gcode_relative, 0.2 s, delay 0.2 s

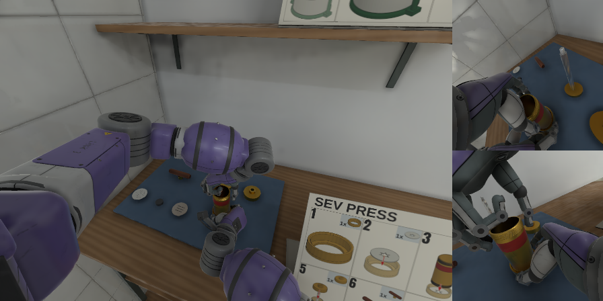R 429 261 28, 35 68 -65, 88 -47 -1, 39, tips 14 9 124, 14 82 125, 6 45 63, -10 44 56. L 434 272 108, 1 0 -100, 22 -98 0, 64, tips 15 -7 125, 24 -86 126, 6 -86 125, -10 -41 66. Base. Camera 107 47 574, 68 43 -59, 54 -84 0

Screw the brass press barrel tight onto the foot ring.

T1 G91 G1 X0.0 Y0.0 Z0.0 A0.0 B0.0 C0.0 S24.2
T2 G91 G1 X0.9 Y0.9 Z0.0 A0.1 B0.0 C-17.1 S35.8
T2 M100 (thumb) 0.1 0.7 -0.4
T2 M100 (middle) -0.5 -3.6 -0.8
